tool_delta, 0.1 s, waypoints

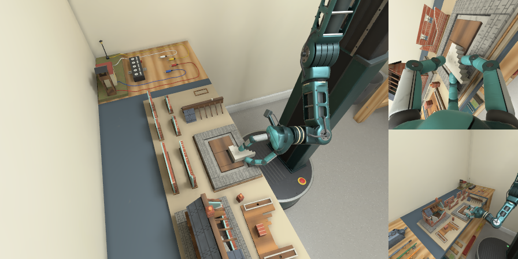R 155 643 386, -87 49 -10, 48 87 6, 37, tips 0 -27 152, 24 14 152, -23 13 153. Base. Camera 705, -3 80 60, 100 4 0

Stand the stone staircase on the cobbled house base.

R500499499500500500495t500503499i495497498m505497498 B500500500
